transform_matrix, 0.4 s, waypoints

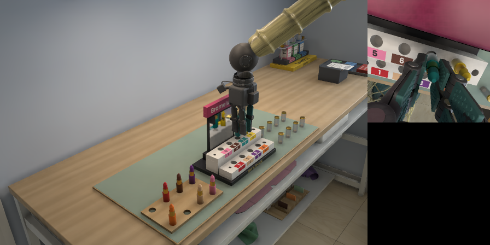R 668 -178 987, 0 0 -100, 0 -100 0, 18. Base. Camera 82 685 1519, 63 -64 -44, -73 -68 -5
matrix: 1.000 -0.004 -0.001 0.668 -0.004 -1.000 0.000 -0.178 -0.001 0.000 -1.000 0.987; gripper: 0.018
base: 0.000 0.000 0.000

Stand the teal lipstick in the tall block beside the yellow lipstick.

matrix: 1.000 -0.004 -0.002 0.669 -0.004 -1.000 -0.009 -0.177 -0.002 0.009 -1.000 0.972; gripper: 0.000
